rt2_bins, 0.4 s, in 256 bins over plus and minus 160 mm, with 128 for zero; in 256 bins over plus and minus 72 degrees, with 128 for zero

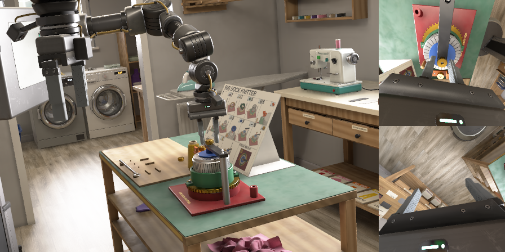R 396 -494 427, 0 0 -100, 0 100 0, 110. L 581 155 182, 0 0 -100, -97 -22 0, 32. Base. Camera 676 -1294 557, -10 97 -22, 99 8 -10

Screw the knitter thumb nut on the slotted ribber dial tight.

0 128 128 128 128 128 128 0 128 128 128 128 127 215 180 128 128 128
